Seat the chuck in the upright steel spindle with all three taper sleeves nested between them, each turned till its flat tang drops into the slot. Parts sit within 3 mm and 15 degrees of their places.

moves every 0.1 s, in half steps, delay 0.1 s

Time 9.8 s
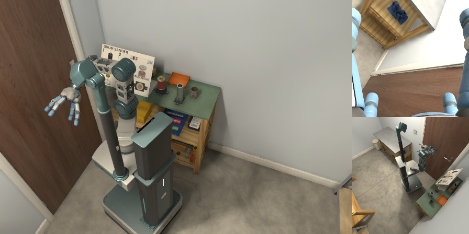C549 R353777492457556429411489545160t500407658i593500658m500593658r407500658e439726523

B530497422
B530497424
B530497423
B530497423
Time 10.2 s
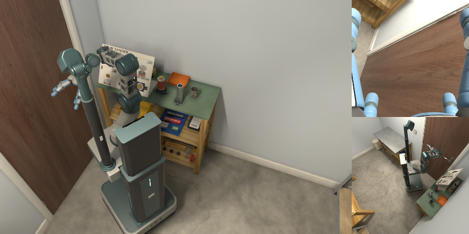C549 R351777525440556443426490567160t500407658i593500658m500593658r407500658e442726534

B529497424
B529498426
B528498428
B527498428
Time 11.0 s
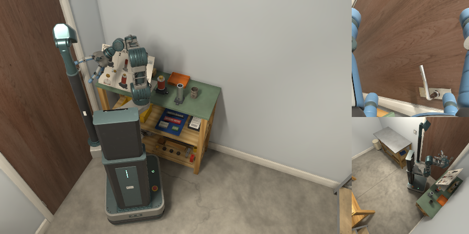C549 R371777585420556478467490594160t500407658i593500658m500593658r407500658e455726549

B522498443
B520498447
B519499451
B518499455
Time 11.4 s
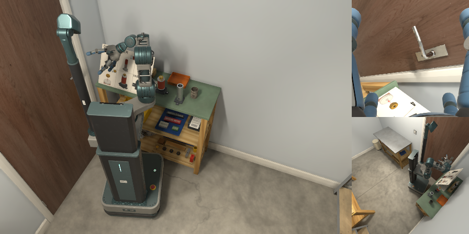C549 R386777605417556494486490598160t500407658i593500658m500593658r407500658e462726553

B516499458
B514499462
B512499467
B510499472
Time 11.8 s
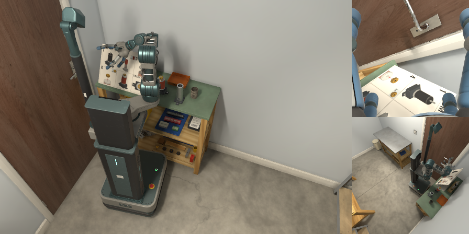C549 R400777617417556505499490599160t500407658i593500658m500593658r407500658e467726555

R499500499 B508499477
B507499482
B505499487
R499500501 B502499493
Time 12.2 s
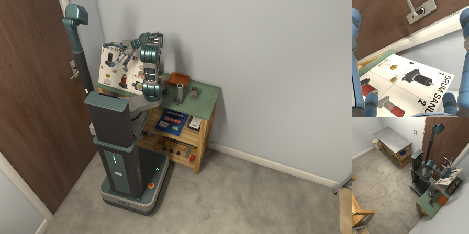C549 R407777622418556511507489599160t500407658i593500658m500593658r407500658e470726556

hold
hold
hold
R500482500501504499500t500504500i496500500m500496500r504500500 B500500500
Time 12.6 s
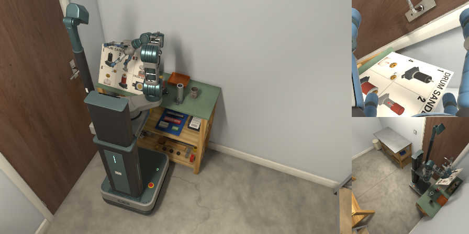C549 R408777623418556512507489599160t500407658i593500658m500593658r407500658e470726557

R500460500504508499500t500512500i488500500m500488500r512500500
R500432497510512498500t500512500
R503414503516518498500t500511499i489500499m500489499r511500499e502506446
R519422524518524495500t500511499i490500499m500490499r510500499e504506456
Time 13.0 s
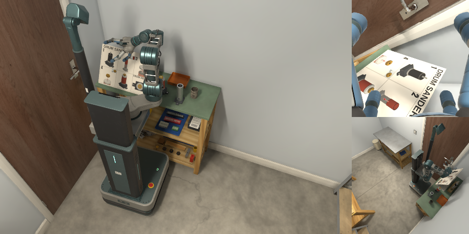C549 R408769623420556519513486598147t500417658i584500658m500584658r416500658e469726551

R538446550517528494500t500512500i489500500m500489500r511500500
R548484571510530493500t500513500i488500500m500488500r512500500
R549516576504532490500t500513500i488500500m500488500r512500500
R548530571496532487500t500512500i488500500m500488500r512500500
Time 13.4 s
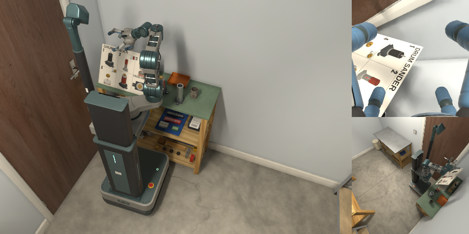C549 R415757633428557540531475592120t500432657i571500658m500571658r429500658e469727546

R546534567488532486500t500512500i488500500m500488500r512500500
R545534569484532488500t500512500i488500500m500488500r512500500
R543532567484534488500t500512500i488500500m500488500r512500500
R543532564484534488500t500512500i488500500m500488500r512500500
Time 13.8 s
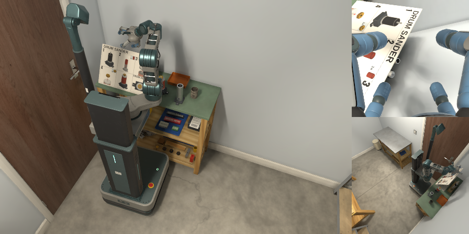C549 R425764649444566550549477584090t500448657i557500658m500557658r443500658e468727550

R543532564484534488500t500512500i488500500m500488500r512500500
R543532567484532488500t500512500i488500500m500488500r512500500
R543534567486532489500t500505500i488500500m500488500r512500500
R541540564484532488500i497500500m500497500r503500500
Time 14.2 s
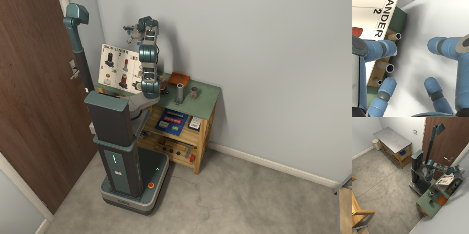C549 R435771663463576553566482573061t500463657i543500658m500543658r457500658e467726560

R538546559481530488500t500507498i491500497m500491497r509500497
R529552548477528489500t500502500i496500500m500496500r504500500
R522556535474524492500t500505499i491500498m500491498r509500498
R512560522470522493500t500498501i499500501m500499501r501500501
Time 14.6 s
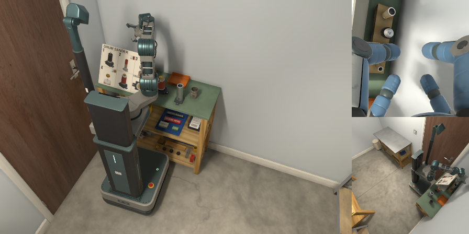C549 R444781675480586547579486559046t500469656i534500656m500534656r466500656e464726573

R506566514467520493500t500504499i495500499m500495499r505500499
R500570508467518493500t500498501i502500501m500502501r498500501
R499572504469518492500
R499576501469518492500
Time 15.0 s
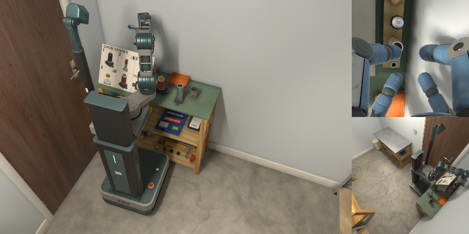C549 R446795678489595528587496549041t500470657i530500656m500530656r470500656e460727588

R499578501473514493500
R500564503483508495500
R500546500
R499524499499502499500
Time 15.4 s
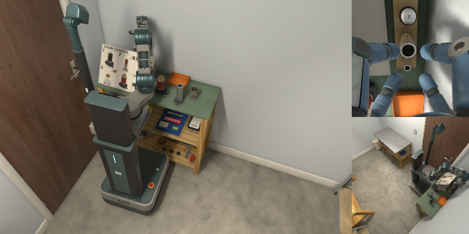C549 R446810678495599510591500541046t500467658i532500657m500532657r468500657e456729601

hold
hold
hold
R500512500
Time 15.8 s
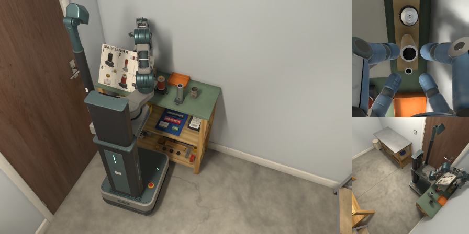C549 R446814678496599509592500540046t500467658i532500657m500532657r468500657e456730603

R500526503t500501500
R499534504t500504499i495500499m500495499r505500499e506508511
R497538503t500501500i501500500m500501500r499500500
R499534501t500503499i495500499m500495499r505500499
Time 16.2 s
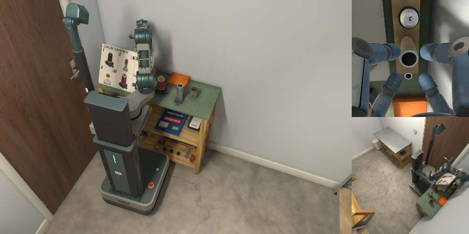C549 R445819679496600509592500540042t500469657i531500657m500531657r469500657e456731604

R499530501t500499501i501500501m500501501r499500501
R500522500
R501516499
R500510500
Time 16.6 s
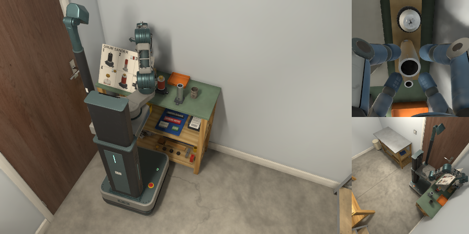C549 R445825679496600509592500540043t500469658i531500657m500531657r469500657e456732607

hold
hold
Rt500508500i494500500m500494500r506500500
Rt500505499i496500499m500496499r504500499
Rt500511496i484500494m500484494r516500494
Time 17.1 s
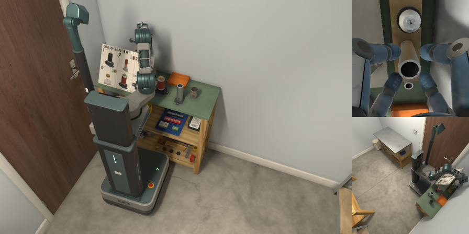C549 R445826679496599509592500540041t500470658i530500658m500530658r470500658e456732607

Rt500506500i495500500m500495500r505500500
Rt500503501
Rt500505498i492500497m500492497r508500497
Rt500514491i477500487m500477487r522500487
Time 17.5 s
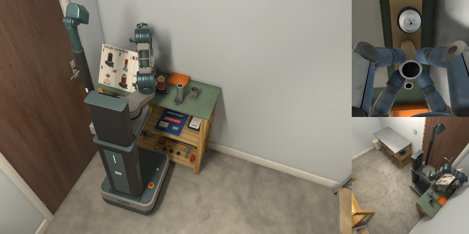C549 R445826679496599509592500540028t500477658i524500657m500524657r476500657e456732607

Rt500519487i469500480m500469480r530500480
Rt500519489
Rr529500482
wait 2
Rm500470481
hold
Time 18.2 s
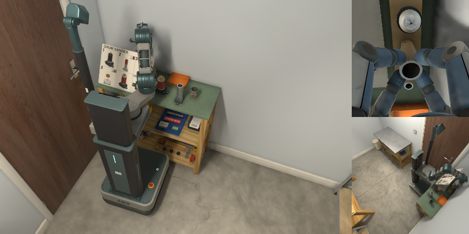C549 R445826679496600509592500540024t500479655i522500656m500522656r478500656e456732607

R500496500
R500494500
hold
hold
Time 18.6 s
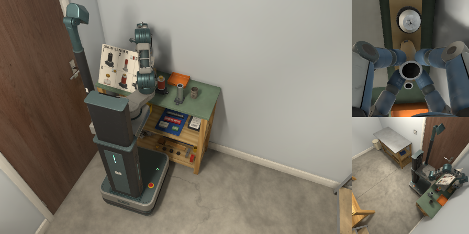C549 R445826679496599509592500540024t500479655i522500656m500522656r478500656e456732607

hold
R499482499
R500462497
R500436500
R501416499
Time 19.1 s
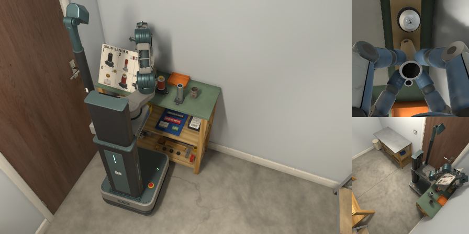C549 R445822679496599509592500540024t500479655i522500656m500522656r478500656e456731606

R506402497
R515398490
R532402481
R549414470
